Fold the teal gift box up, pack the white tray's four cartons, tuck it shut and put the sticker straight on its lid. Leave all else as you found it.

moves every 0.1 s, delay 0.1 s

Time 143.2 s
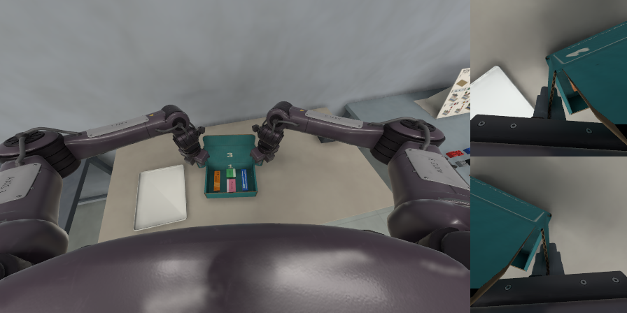C558 R527663338496600507589500546002e592575300 L460663336502600507593500462002e399574291

R486504495508531502500 L514504496509469499500
R488507492514525503500 L512507493514475498500
R492511490519518504500 L509510491519482498500
R495515488523509504500 L506514488524491499500
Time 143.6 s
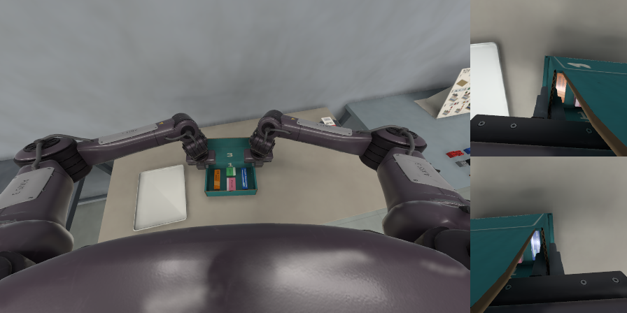C558 R521665337500598521600500501002e590581298 L466665334499598521600499508002e401579290

R498517487525502503500e517507484 L503516487526498500500
R500515488522498501500e514497492 L501514488522502502500e488499490
R500513491518497500500e503488504 L501512491518503502500e497488504
R503510495513494497500 L499509495513506504500
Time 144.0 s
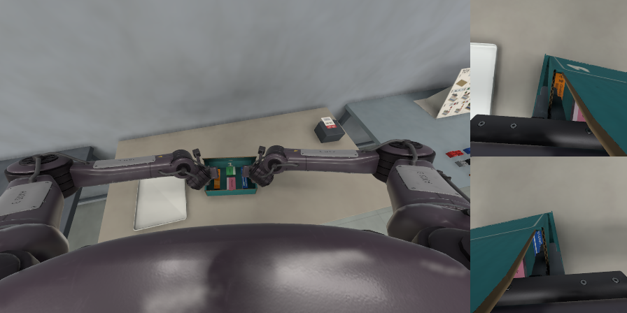C558 R520671333499584554600505494002e597584293 L467671330497585553599495515002e395583284

R505506497508491494500 L496504498507509506500
R505503499503491494500 L496501500503509506500
L498500499
hold
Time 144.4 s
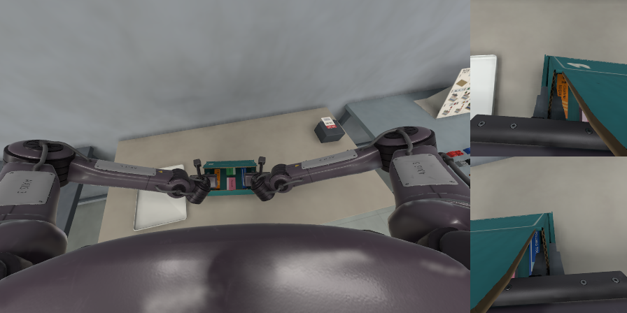C558 R522674331497576564600500505002e594577298 L466674329497577564600500504002e397576288

L500499498
R500500499
R500500499500500500514
hold
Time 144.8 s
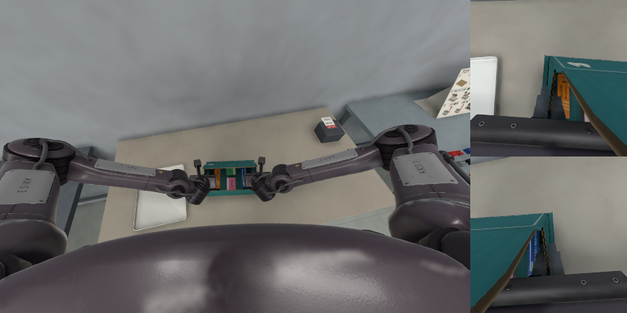C558 R522674331497577564600499506002e594577298 L465674328497577564600501503002e397576289

hold
hold
R500500500
hold
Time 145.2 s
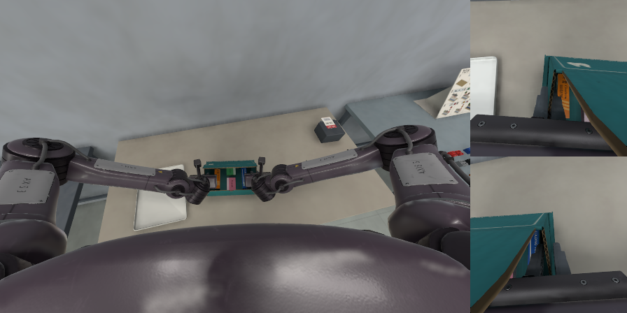C558 R522674331497577564600499505016e594577298 L466674328498577564600501503002e397576288

R501497487498500501528
R504492464495501503500
R513490462488499504500e530498477
R528490483478492503500e541485469
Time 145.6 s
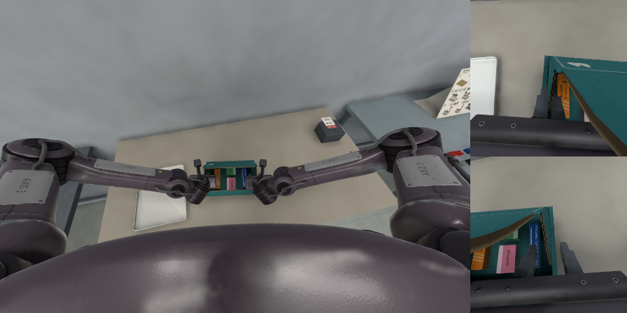C558 R523673324496579561600501505044e598577295 L466674328498577564600501503002e397576288

R540490502471487503500e539473471
R545489507468485504500e528468480 L501500500500500500500
R539486506475482505500
R522482505494477509500
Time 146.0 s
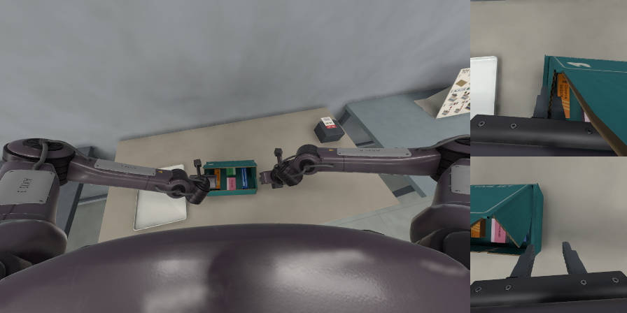C558 R537669321484595525597511519044e613567284 L465674329497577564600501503002e396576289

R506481502511475513500
R496483499520476514500
R492484499524477514500
R490484500526478515500
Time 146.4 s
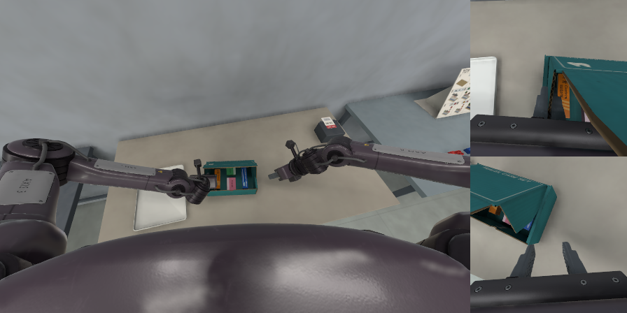C558 R542661322460589523581523553044e623562269 L465674328497577564600501503002e396576288

R489485501526478516500
R490485502526478515500
R490485501526478515500
R489484500526478516500
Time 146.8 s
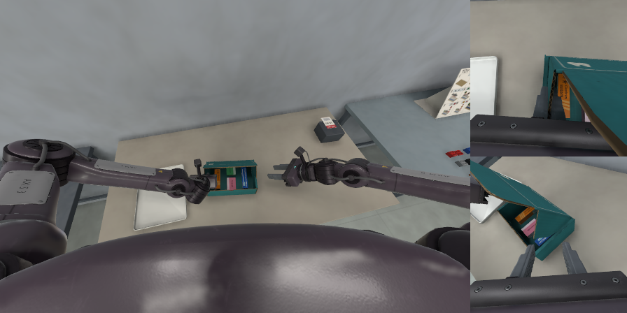C558 R537655323433565535554511584044e627561258 L465674329497577564600501503002e396576289

R489484500526478516500
R489484499526479515500e493511518
R489484499526479515500
R489484500526478515500
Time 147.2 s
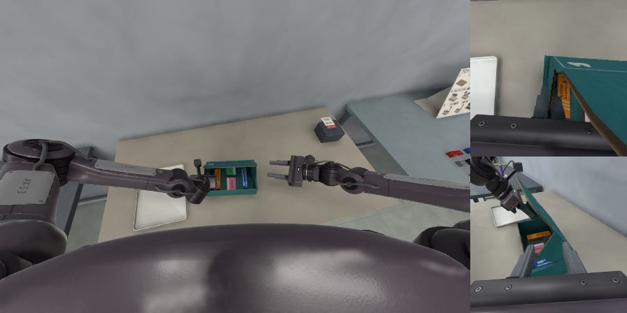C558 R533648324410534528524484596044e625565261 L465674329497577564600501503002e396576288

R487485499525478515492
R484484499524479515500
R479487497520482512500
R471493497511490507500
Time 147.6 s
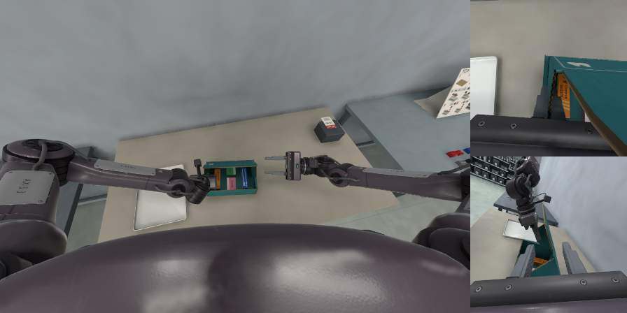C558 R528641324400506504500451587044e619573272 L465674328497577564600501503002e396576288

R469497497
R476499497
R486499498
R494499498
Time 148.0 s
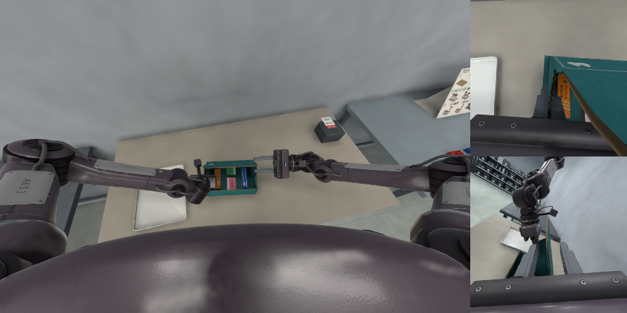C558 R517640323400500495496442582036e614577278 L465674328497577564600502503002e397576288

hold
hold
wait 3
R499498499
hold
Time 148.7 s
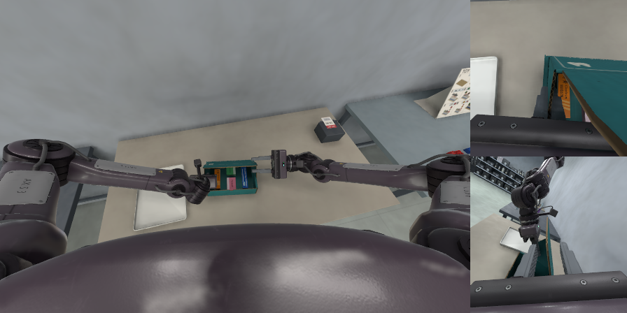C558 R515640323400500495496443582036e614577278 L465674328497577564600501503002e396576288

hold
R499499498
hold
R499499499500500500464
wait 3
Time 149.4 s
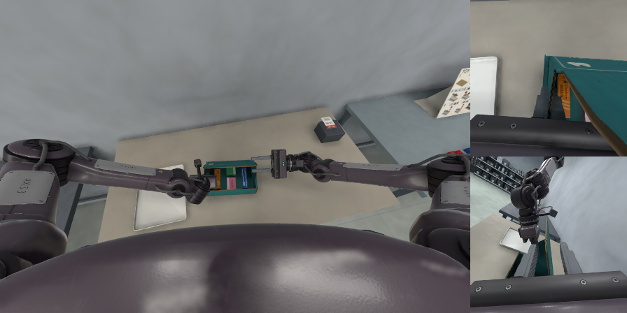C558 R515639323400500495496443582036e614577278 L465674328497577564600501503002e396576288

hold
hold
hold
hold
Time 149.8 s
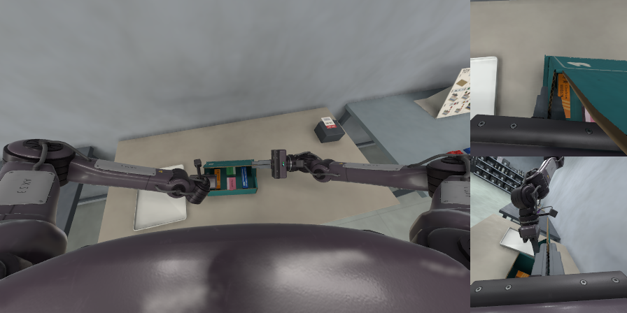C558 R515639323400500495496443582002e614577278 L465674328497577564600502503002e396576288

L500499499501500500514
hold
hold
hold
R500500498
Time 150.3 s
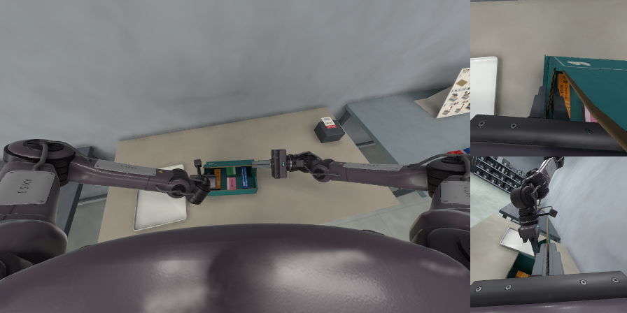C558 R515639323400500495496443582002e614577278 L465674328497577564600502503016e397576288

hold
L499497490499500499540
L500492467497500498540
L495486455494505500540e482491487
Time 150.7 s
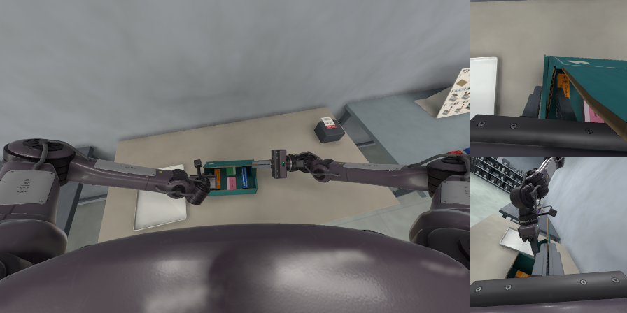C558 R515639323400500495496442582002e614577278 L465674327497577564600501503030e396576288

L481477466488517504540e468473477
R499502496506500500500 L469471482484527508540e460460469
R499509490520500501500 L463469487482531510540e465458467
R499516484533500501500 L467471489482532510540
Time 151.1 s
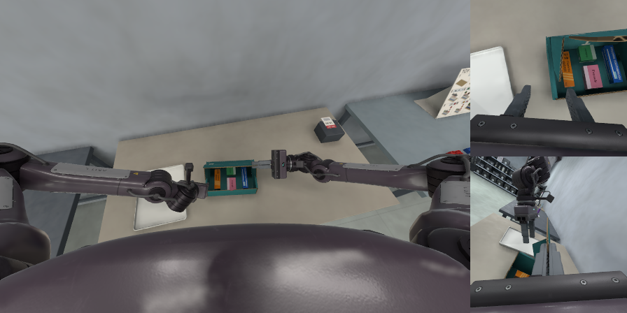C558 R515640323400500495497439580002e613577279 L459665313506586550598505480064e383566279

R500522482542500502500e491507508 L476473492483532508527
R501525483548501502500e488510510 L494478499487533505500
R501526485549501502500 L522488510492534500500
R501528488549501502500 L545496519495534495500
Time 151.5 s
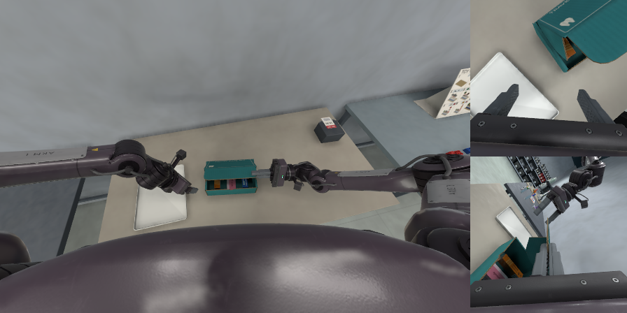C558 R516649316400500495499405533002e611580282 L450653310514596524576505435096e377553271

R501529493549500502500 L557500523497532492500e531499542
R501528496549500502500 L560502524499531490500
R500526499549500502500 L560503523500530490500
R500524502549500502500 L556507519500527491500e543509535
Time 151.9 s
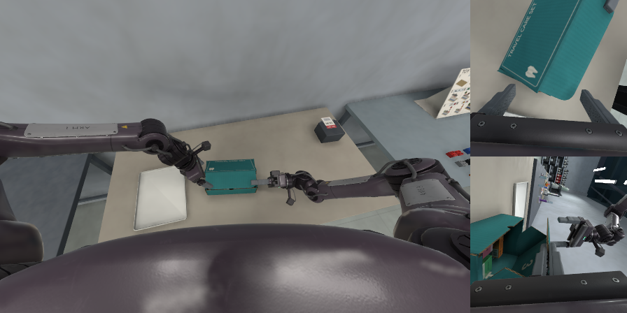C558 R516661312400500495502408461002e603589283 L472653320532594507535495407106e389553286

R499521505547500502500 L546518512500519493500e541515529
R499515505538501502500 L535529506500510496500e535520520
R499507503520501501500 L524536500500504498500
L515532498500501499484
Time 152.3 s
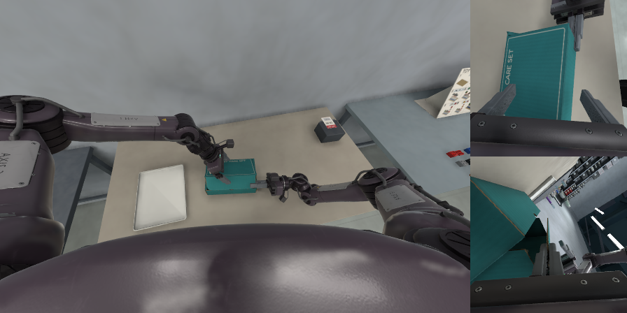C558 R515670314400500495504452412002e593600282 L493661326542591495505492400106e406559299

L506517497
L500504499501499500500
hold
hold
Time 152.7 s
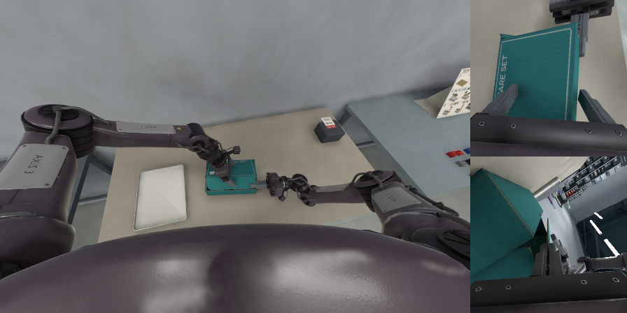C558 R516671314400500496504455411002e593601281 L498670326543590495504493400095e411565300

hold
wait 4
R498497499
R497497499
hold
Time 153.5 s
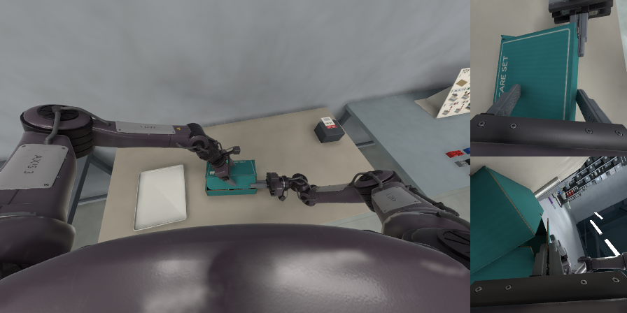C558 R516671315400500496504455411002e593601282 L498669326543590496504493400091e411565301

hold
R498495495501500500518
R502494493
R520495494502499501500
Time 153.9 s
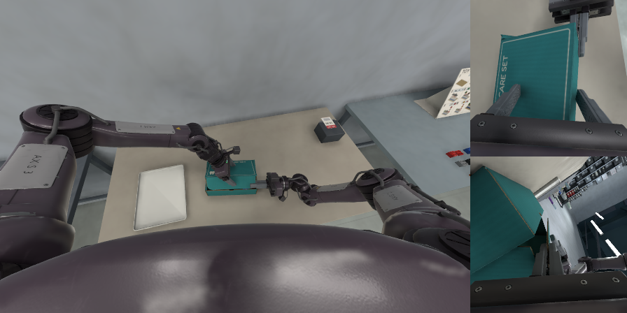C558 R516671314400501497503455411002e593600282 L498669325543590495503493400091e411565301

R537496499503498500500
R536498512506496491495e516481505
R520500526509493482500e511458528
R510501537511492477500e501448538
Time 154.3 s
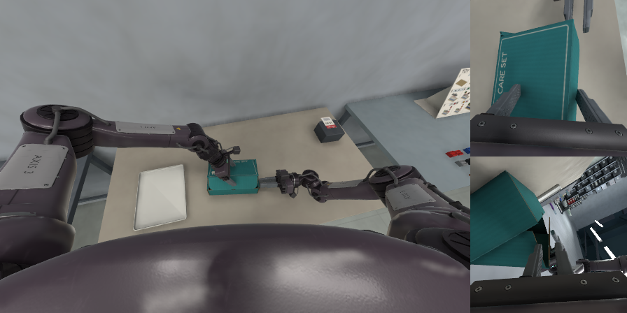C558 R527670318401510493502460408020e598595283 L497669326543590496504493400091e411565301

R508503542513492473500e494445537
R506503545514491471500e489447532
R498503550514490469500e479454530
R489505554514490469500e465466530 L498501498500499501484
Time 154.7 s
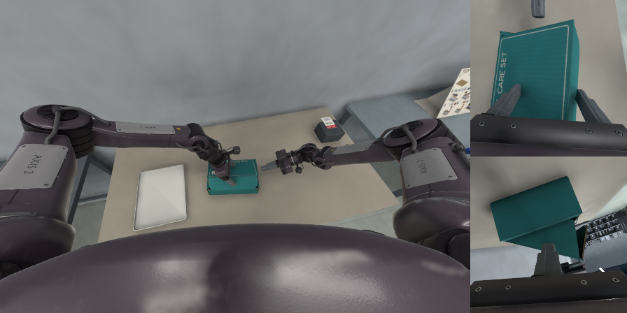C558 R531671337414550487502477403000e598572297 L498669326543590495504493400090e411565300

R480509553513491471500e454483528 L498502500501499501500
R473514544511493475500e451499522 L498503501502500500500
R465521522506496485500e458519513 L498503502503500500500
R460527501502499494500e468531504 L498503501503499500500
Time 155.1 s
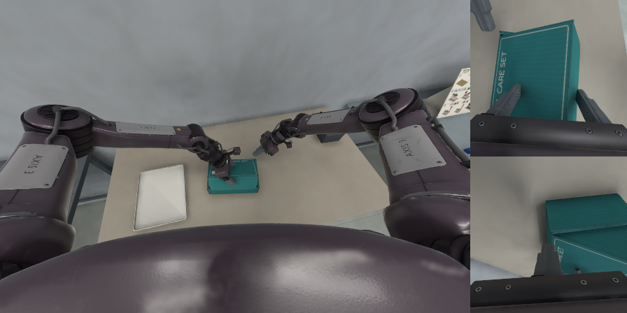C558 R522676358442580489509493401000e581563308 L498670326543590498504496400086e411565300

R465527488e478532499 L499503499503499501500
R474520486e485525497 L499504499504499501500
R487510492e490515498 L499506498506500501500
R494505492 L499508498508500501500
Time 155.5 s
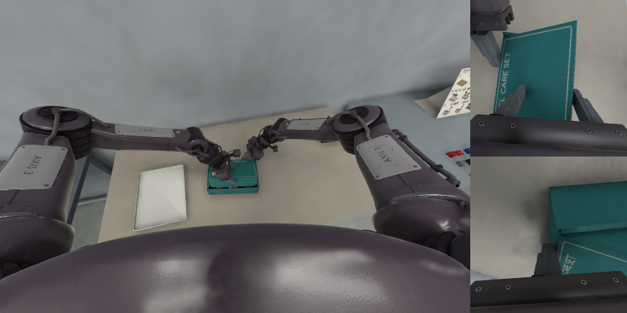C558 R509685356444582490509494401000e572573309 L498671326542591503504502400075e411566300

L499509498509499500500
L499509498508499500506
L499508498507499500500
L499507497506499501500
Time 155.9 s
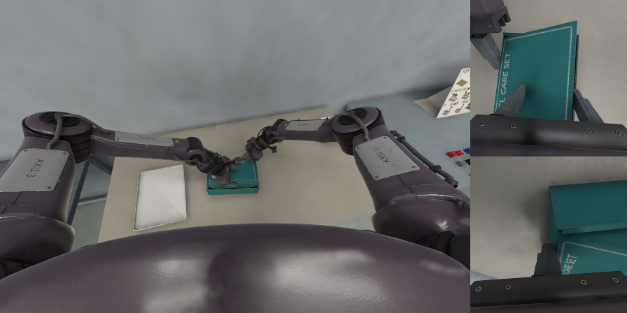C558 R508686356444582490509494401000e571574308 L498674325542590515504514401075e409568299

L499507497505499501500
L499506498504500500500
L499504498
hold
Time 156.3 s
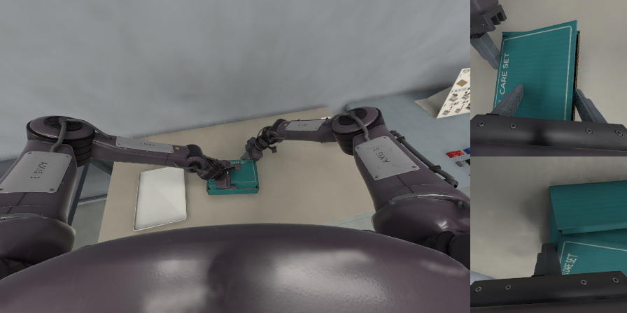C558 R508686356444582490509494401000e571574308 L498677324541589521504521402082e409570298

hold
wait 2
L499502496500500500528
L499503493e502500501
L499503491499500500500
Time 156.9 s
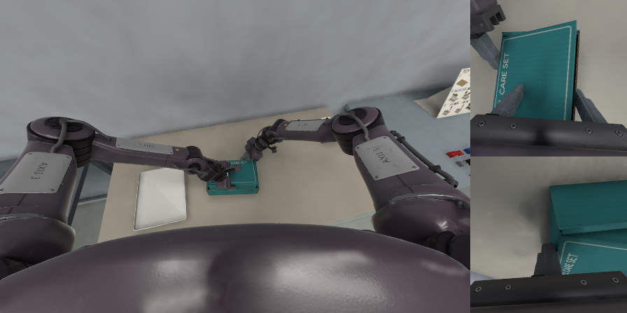C558 R508686355444582490509494401000e571574308 L498677323542588522504522403082e408571298

L500504491
L500510493
L499515498
L499516500
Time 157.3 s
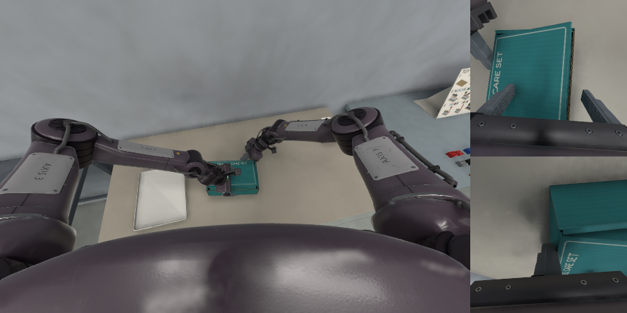C558 R508686355444582490509494401000e571574309 L498680321542588522504522403110e409572298

L499514500
L498508500
L498504499
hold
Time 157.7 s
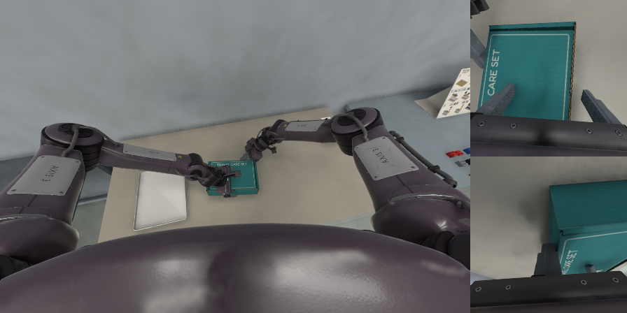C558 R508686355444582490509493401000e571575309 L498684321542588522504522403110e410575298

L498503499498499501500
hold
hold
R508475502e514487500 L490482499e491485500
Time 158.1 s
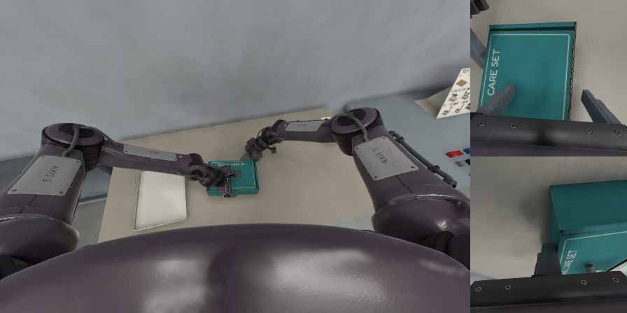C558 R508686355444582490509493401000e571575309 L498684321542588522504522403110e410575298

R518451505500500500540e528470500 L482462499497500500460e478472497
R532450501499503499540 L478459504495501496460e471471490
R543465489496505498540 L475470509492503491460e470478485
R552481481494507497540e538486484 L473484516488505487500
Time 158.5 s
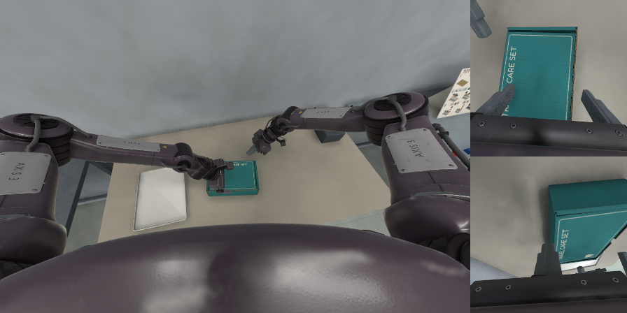C558 R518670355445583490506492401000e583564307 L491671322545588517504517401103e402566295

R557494476493509496540e538494479 L471496522485506483460
R559500475492510495530e534497478 L471501525484506482460
R559501475492509495500e530498477 L473501523486506483460
R558501474493509495500e528498476 L484499512491504489460
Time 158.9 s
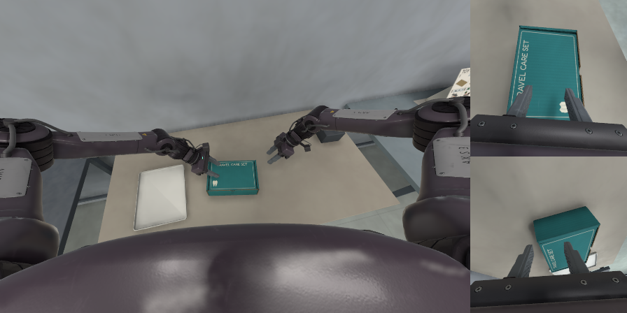C558 R543667345449585488492482402050e600559298 L478669333566575494497495400045e395564291

R558500472493510495500e527499475 L494499502497502496462
R558499472494510495500e524499474 L501498497500500499500
R559500473494509495500e519499477
R558500473493509495500e516501479 L500499498500500500500
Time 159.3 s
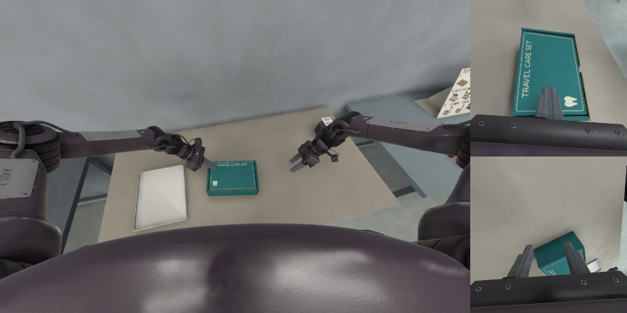C558 R568667334453587488476474407050e613558285 L475668334570570489494490401000e396567291

R557500474493510494500e514500479
R557501475494510494500e512499481
R558500474494510495500
R557500473494510495500
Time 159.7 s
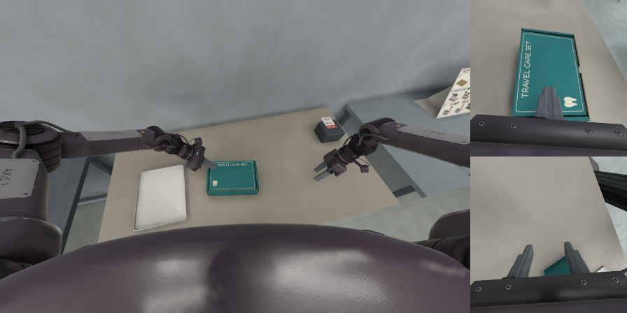C558 R594668323458590486460467414050e621557274 L475668335570570488494490401000e396567291

R556500474494510494500e505504487
R557500474494510494500e503505491
R558500473495510494500e503501495
R557500474495510494500e500501500
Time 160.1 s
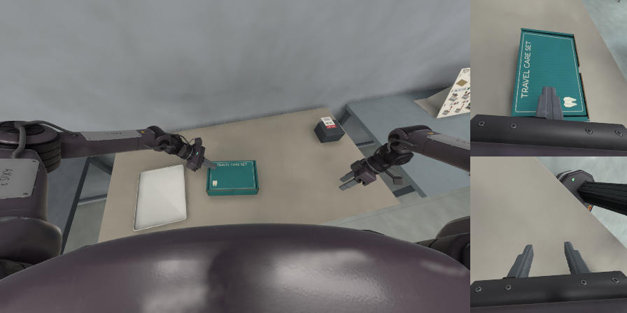C558 R619668312463591484444464425050e624558266 L475668335570570489494490401000e396567291

R556499475495510494500
R557499474495510494500
R556500474495510494500
R549500477496509495500
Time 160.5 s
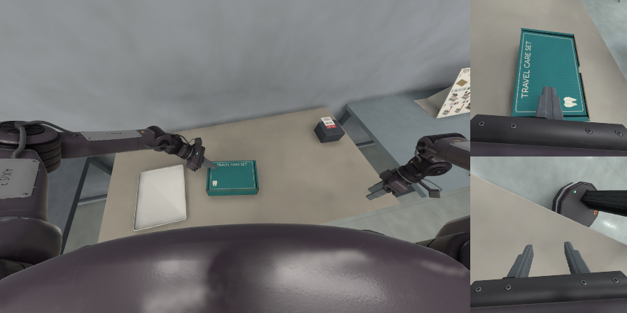C558 R645668300468593482431464438050e624559266 L475668335570570488494490401000e396567291

R542500480497508496500e488523518
R530499486498505496500e489522515
R518499490498503497500e491516510
R508499494e494509506
